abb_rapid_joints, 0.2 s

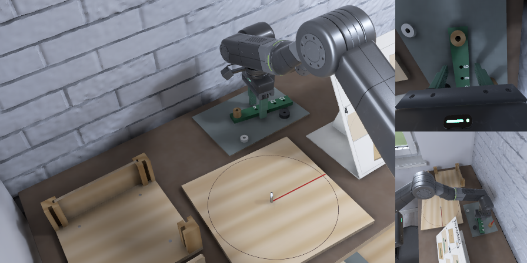R joints 6 70 39 0 70 -80, 761 -144 25, 0 0 -100, 96 -28 0, 58. Torso joints 446. Base. Camera 50 483 814, 64 -37 -67, -58 -80 -11
MoveAbsJ [6.4,70.3,39.2,0.2,70.4,-80.5], vmax, fine, tool0;
g_MoveTo 58.4;
Set_torso [446.2];
Set_base [0.0,0.0,0.0];

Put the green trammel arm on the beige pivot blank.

MoveAbsJ [6.4,70.7,39.4,0.2,69.8,-80.4], vmax, fine, tool0;
Set_base [0.0,0.1,0.0];
